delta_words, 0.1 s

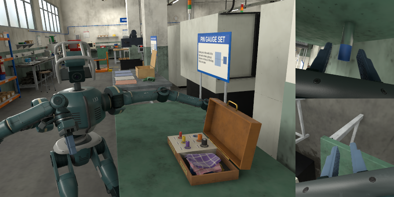R -320 430 840, 25 90 -35, -51 43 74, 22. L 466 577 1352, 46 56 -69, 84 -1 55, 49. Base. Camera 634, -1 26 97, 100 5 0

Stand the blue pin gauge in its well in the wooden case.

R right 0 L right 3 down 3 near 4 B500500500
